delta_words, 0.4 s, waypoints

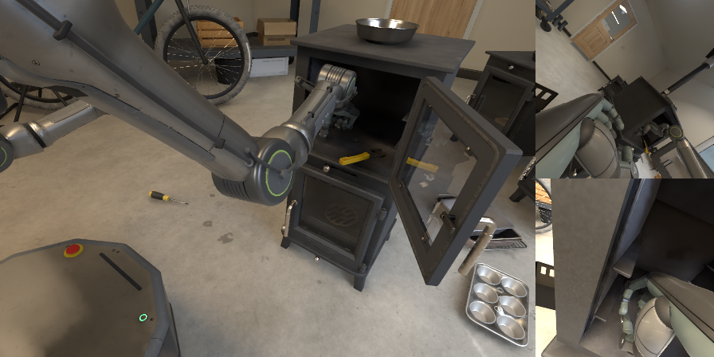R 188 409 797, -11 97 20, 60 -9 79, 0, tips 14 42 129, 30 63 129, 8 53 82, -12 49 74, -26 49 67. L -219 319 808, 81 0 -59, -59 -1 -81, 19, tips 20 -30 128, 20 -82 130, 7 -51 88, -12 -48 78, -26 -47 71. Camera 921, 2 59 81, 100 -3 0

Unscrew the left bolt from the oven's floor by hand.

R right 3 down 1 tipaway 0 open 5t498496499i502508501m500500499r500501499l501500499 L right 0 tipaway 0 open 1t500500500i500500500m500500499r500500499l500500499
